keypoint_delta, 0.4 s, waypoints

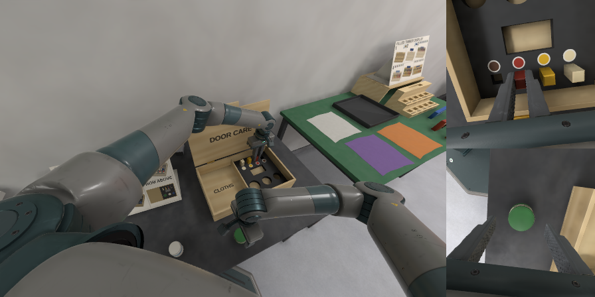R 71 665 167, 0 100 0, -39 0 92, 84. L 185 701 558, 0 100 0, -92 0 -40, 17. Base. Head 22 48. Camera 752, 0 75 67, 100 0 0

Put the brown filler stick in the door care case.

R500500500 L500499500487500494514500506 B500500500 E500500
